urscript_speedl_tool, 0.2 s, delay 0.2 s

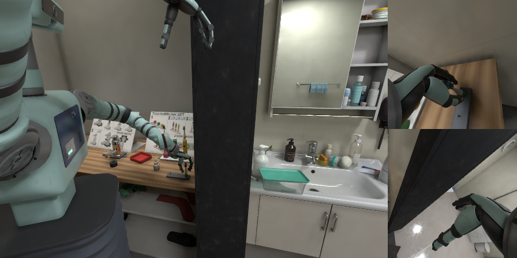R -16 -53 452, 0 100 0, 96 0 28, 81, tips 13 -10 103, 18 89 104, 3 90 105. L -55 503 873, 5 99 -9, -87 0 -49, 25, tips 13 -20 104, 20 -58 106, 5 -58 105. Base. Camera 1406, -1 30 95, 100 3 0

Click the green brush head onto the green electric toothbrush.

speedl(in_tool([0.000, 0.000, 0.000, 0.00, 0.00, 0.00]), a=5) # right
rq_move(0) # right
set_thumb([0.000, 0.000, 0.000]) # right
set_index([0.000, 0.000, 0.000]) # right
set_middle([0.000, 0.000, 0.000]) # right
speedl(in_tool([-0.004, -0.001, 0.006, 0.00, 0.00, 0.00]), a=5) # left
rq_move(225) # left
set_thumb([0.001, -0.015, 0.000]) # left
set_index([0.000, 0.026, 0.000]) # left
set_middle([0.000, 0.021, 0.000]) # left
set_base([0.000, 0.000, 0.00])
